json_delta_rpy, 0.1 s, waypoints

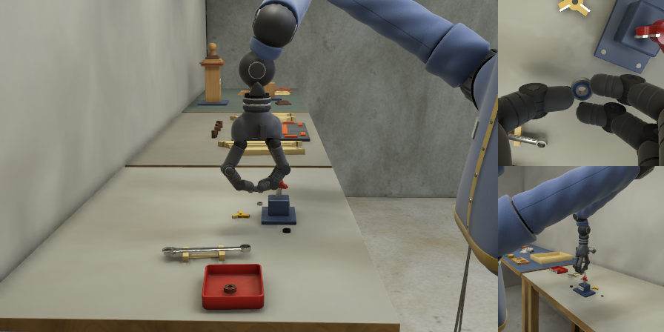R 620 15 91, 0 0 -100, -91 -41 0, 8, tips 0 -18 159, 15 17 161, -15 6 159. Base. Camera 447 1229 440, 15 -96 -23, -99 -15 -1

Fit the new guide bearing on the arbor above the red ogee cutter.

{"arm": {"position": {"x": -37.2, "y": -56.3, "z": 58.9}, "rotation": {"roll": -0.3, "pitch": 0.4, "yaw": -8.7}, "grip": 0.00, "thumb": {"thumb_x": 0.0, "thumb_y": 3.3, "thumb_z": -1.6}, "index": {"index_x": 0.0, "index_y": -5.9, "index_z": -2.4}, "middle": {"middle_x": 0.0, "middle_y": -0.2, "middle_z": 0.0}}, "base": {"forward": 0.1, "left": 0.0, "turn_left": 0.0}}
